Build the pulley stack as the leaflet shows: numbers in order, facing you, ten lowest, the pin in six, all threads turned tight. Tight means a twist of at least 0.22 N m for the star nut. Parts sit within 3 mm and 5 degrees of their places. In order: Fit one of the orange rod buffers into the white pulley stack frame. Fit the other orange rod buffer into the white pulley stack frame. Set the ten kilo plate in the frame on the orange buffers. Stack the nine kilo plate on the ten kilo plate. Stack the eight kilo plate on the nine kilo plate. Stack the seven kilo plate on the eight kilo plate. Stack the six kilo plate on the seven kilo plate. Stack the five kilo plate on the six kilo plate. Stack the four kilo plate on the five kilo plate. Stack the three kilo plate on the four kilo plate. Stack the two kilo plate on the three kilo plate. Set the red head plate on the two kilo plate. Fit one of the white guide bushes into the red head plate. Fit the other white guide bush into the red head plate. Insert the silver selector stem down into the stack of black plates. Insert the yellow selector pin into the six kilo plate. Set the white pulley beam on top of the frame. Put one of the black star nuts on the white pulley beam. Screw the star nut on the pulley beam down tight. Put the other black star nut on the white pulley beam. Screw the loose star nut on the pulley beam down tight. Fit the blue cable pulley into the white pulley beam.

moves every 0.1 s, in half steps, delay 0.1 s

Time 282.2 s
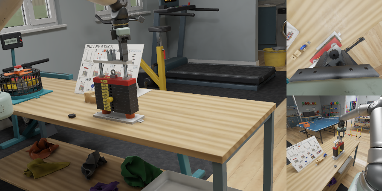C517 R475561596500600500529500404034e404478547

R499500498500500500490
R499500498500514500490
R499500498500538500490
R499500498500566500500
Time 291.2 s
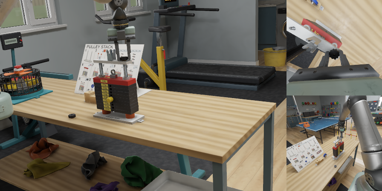C517 R475561596500600500600500504046e393468584

hold
hold
hold
R500482500
R500462500
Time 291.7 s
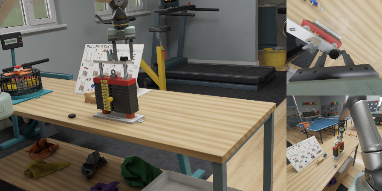C517 R475561596499600500600501503052e393468584

R500444500e485486487
R498434501500496500500
R486434503500480500500
R473440509500460500500
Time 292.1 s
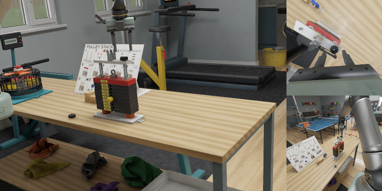C517 R475550596500600500600500504052e390465582

R465456511500448500500
R462472513500442500500
R460484513498440501500
R458488514498440501500
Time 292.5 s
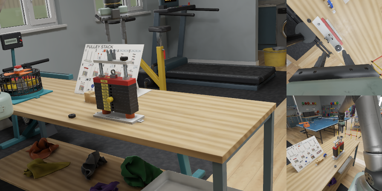C517 R468540598500600500592500539052e382459579

R456494515500440500500
R452498515500438500500
R448502517499438498500
R446506518499440498500
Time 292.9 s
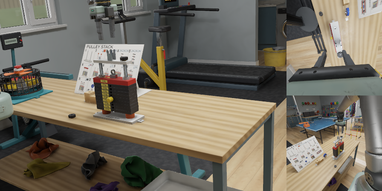C517 R458538602501600499564500576052e375454577

R444512517500440500500
R445518519500440500500
R443522520498440501500
R443526520498440501500
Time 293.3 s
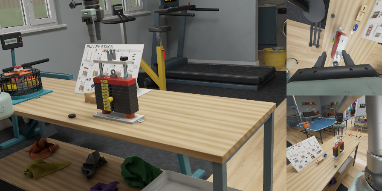C517 R444542606502600500518500598052e364450575

R443534520500438500500
R442538518500438500500
R442544518500440500500
R445550519501440502500
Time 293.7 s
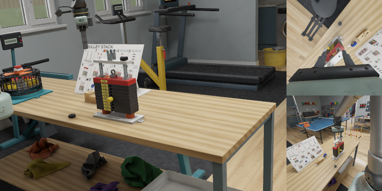C517 R432549610502600500471501596052e359448574

R446556518501440502500
R448562517500440500500
R453568517498438501500
R456576515498438501500
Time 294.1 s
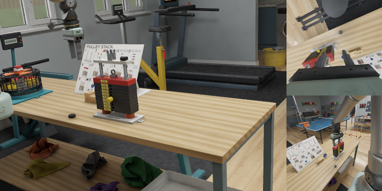C517 R421560614502600501436500577052e358448575

R458584514498440501500e545516509
R459592512498442501500e556522514
R467602510501448502500
R471610510501458502500
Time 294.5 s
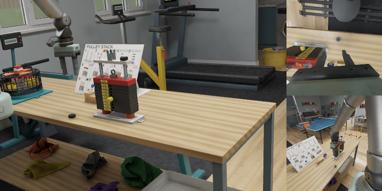C517 R411582617501600500406501535052e372453579

R479608506500470500500
R485602505499480498500
R490586503499488498500
R496568502500494500500
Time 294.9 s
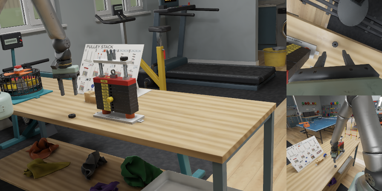C517 R407605618500600500401500514052e386464592

R500544500
R500528500
hold
hold
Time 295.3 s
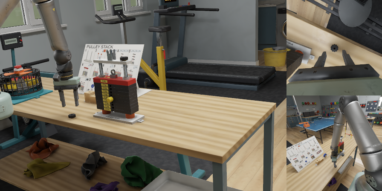C517 R406614619500600500401500513052e389469596

hold
hold
hold
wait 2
R500508500500492500500
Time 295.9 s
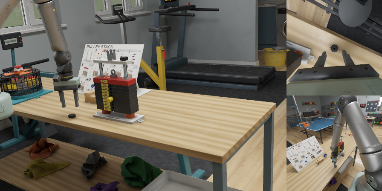C517 R406614619500600500401500513052e389469596

R500518500500482500500
R500526500500472500500
R500530500500466500500
R500536500500474500500
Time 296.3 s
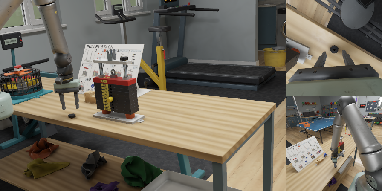C517 R406617619500600500400500500052e391472598

R500540500500486500500
R501534502
R500524500
R500512500
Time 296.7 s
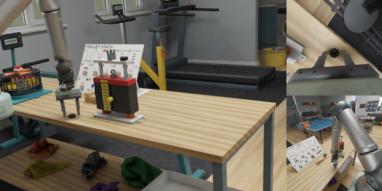C517 R406625619500600500401500487052e395478603

hold
hold
hold
R500500500500500500460
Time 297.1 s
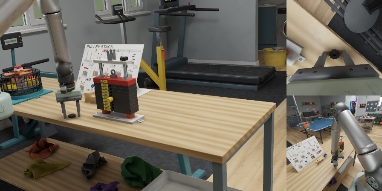C517 R406627619500600500401500487052e395479604

R500500500500500500460
R500500500500500500464
hold
R500498500
R500484500
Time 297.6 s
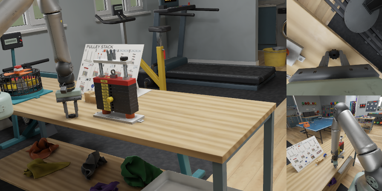C517 R406627619500600500401500487033e395479604

R500468500
R499462498
R498468501
R500482500
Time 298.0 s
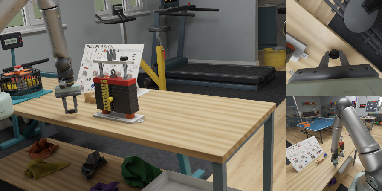C517 R406619619500600500401500487033e393473599

R500494500
hold
hold
R500482500
R503458501
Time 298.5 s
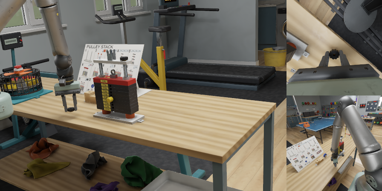C517 R406619619500600500401500487033e393473598

R503430501500496500500
R504410500500490500500
R511392499500482500500
R517384498500474500500
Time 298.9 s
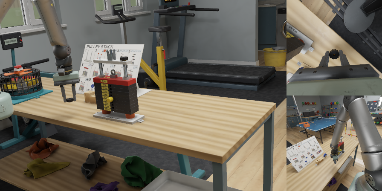C517 R407602619501600500402501482033e383460583

R524382499501460502500
R530386498501448502500
R539396498500440500500
R545408500500436500500
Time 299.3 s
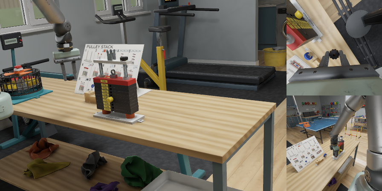C517 R412579618500600500410500456033e373453571

R549422500500436500500
R553436498500436500500
R555448499500436500500
R557460498500436500500
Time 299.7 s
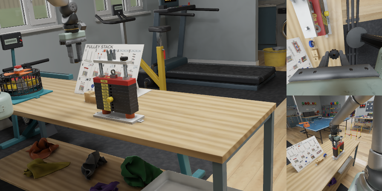C517 R422561618500600500441500419033e369451565

R555472497500436500500
R553480498500436500500
R550488497500436500500
R547494499500436500500e546528477
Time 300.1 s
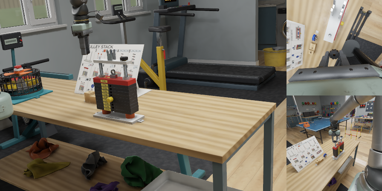C517 R434554618500600500486500401033e376454561

R542500499499438498500
R537506497499444498500
R529508499500452500500
R522510500502462499500
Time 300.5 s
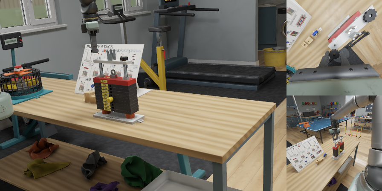C517 R443554617500600500532500405033e386460557

R515510499502476499500
R508510498500486500500
R504506500
R501502502500498500500
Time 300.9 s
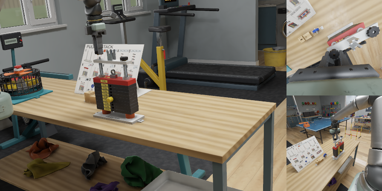C517 R447556617500600500551500414033e390464555

hold
hold
R499502498
R499504498
R500506500
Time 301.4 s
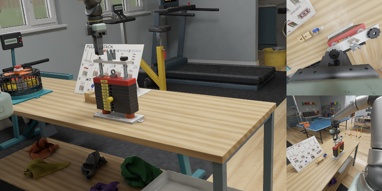C517 R447556617500600500552500414033e390464555

R500508500
R500510500
R500510500
R500510500
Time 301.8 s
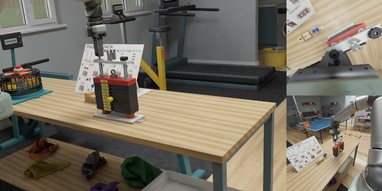C517 R447558617500600500551500414033e391464555

R500508500
R500508500
hold
R500500500
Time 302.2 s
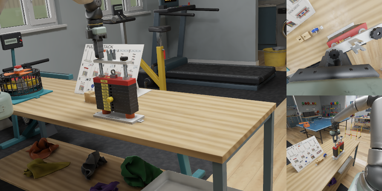C517 R447560617500600500551500414033e392465555

hold
hold
R502500499
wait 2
R502500499500526500500
R502502499500556500500
R501502497500584500500
R501502497500606500500
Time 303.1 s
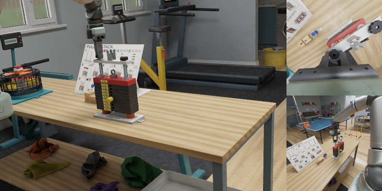C517 R447560617500600500526500403033e389463559

R501502497500616500500
R501502497500616500500
R499502498500616500500
R499502498500616500500
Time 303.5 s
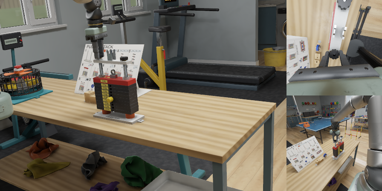C517 R447560617500600500444500417033e385459566

R499502498500616500500
R499502498500616500500
R499502498500616500500e490496521
R499502498500616500500
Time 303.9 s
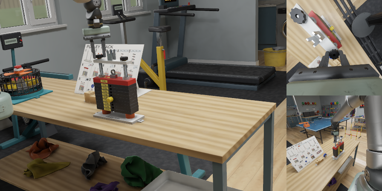C517 R447560617500600500402500479033e382458571

R500502500500614500500
R500502500500614500500
R500502500500616500500
R500502500500616500500
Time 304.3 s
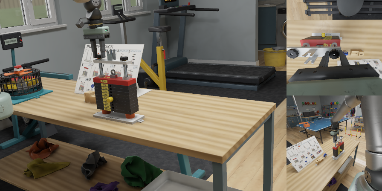C517 R447560617500600500428500570033e379457577

R500502500500616500500
R500502500500614500500
R500502500500614500500
R500502500500614500500
